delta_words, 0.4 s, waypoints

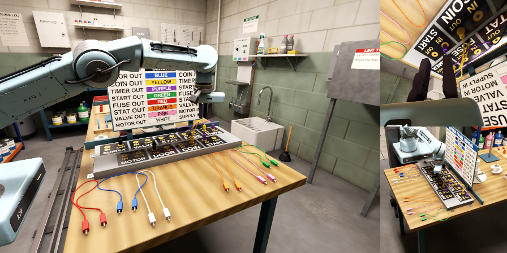R 48 197 652, 0 100 6, -99 -1 16, 21. Base. Camera 358, 0 35 94, 100 -1 0

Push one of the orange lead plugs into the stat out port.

R right 15 down 32 near 94 tipnear 24 ccw 10 tipleft 2 B500500500
